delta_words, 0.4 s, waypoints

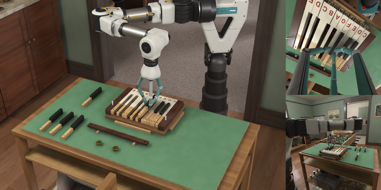R 3 983 1441, -4 100 1, 88 4 -47, 6, tips 0 -16 198, 5 5 197, -4 5 198. Base. Camera 1072, -1 54 84, 100 3 0

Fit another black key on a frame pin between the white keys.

R down 13 tipaway 0 close 6t500515495i488491494m513490494 B500500500
